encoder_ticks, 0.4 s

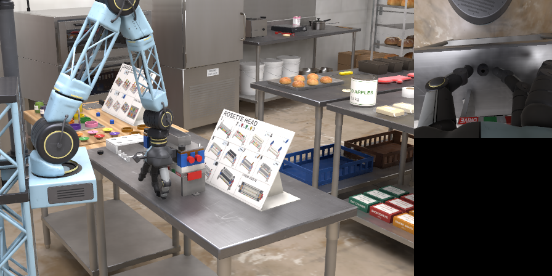R joints -8 23 12 143 -17 16 -64, 426 125 26, 0 0 -100, -17 99 0, 42, tips 0 -34 176, 30 123 159, 0 31 178, -30 125 157. Torso joints 531. Base. Camera 20 -1886 841, 27 92 -29, 96 -28 0
1954,2305,2181,3675,1856,2227,1315,42,0,-34,176,30,123,159,0,31,178,-30,125,157,531,0,0,2048

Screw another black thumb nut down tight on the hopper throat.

1953,2304,2180,3676,1855,2225,1315,32,0,-28,176,30,125,156,0,25,178,-30,124,157,531,0,0,2048
